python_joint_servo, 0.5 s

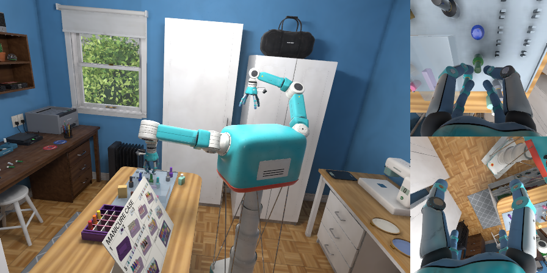R joints 131 53 -87 83 -48 104 151, 395 -141 523, 0 0 -100, 0 100 0, 126, tips 0 -73 123, 72 0 123, 0 72 123, -72 0 123. L joints 60 95 -84 101 -84 63 38, 374 526 110, -1 1 -100, 94 34 -1, 28, tips 0 21 123, 21 0 123, 0 -21 123, -21 0 123. Torso joints 564. Base. Camera -978 747 824, 87 -37 -33, -36 -93 8
right.servo_j([2.280, 0.921, -1.513, 1.454, -0.832, 1.812, 2.633])
right.gripper.move(0.126)
right.move_thumb(0.000, -0.073, 0.123)
right.move_index(0.072, 0.000, 0.123)
right.move_middle(0.000, 0.072, 0.123)
right.move_ring(-0.072, 0.000, 0.123)
left.servo_j([1.045, 1.651, -1.460, 1.768, -1.468, 1.093, 0.667])
left.gripper.move(0.028)
left.move_thumb(0.000, 0.021, 0.123)
left.move_index(0.021, 0.000, 0.123)
left.move_middle(0.000, -0.021, 0.123)
left.move_ring(-0.021, 0.000, 0.123)
torso.move(0.564)
base.move(0.000, 0.000, 0.000)

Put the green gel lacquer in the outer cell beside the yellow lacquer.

left.servo_j([1.008, 1.623, -1.473, 1.754, -1.494, 1.046, 0.678])
left.move_middle(0.000, -0.020, 0.123)
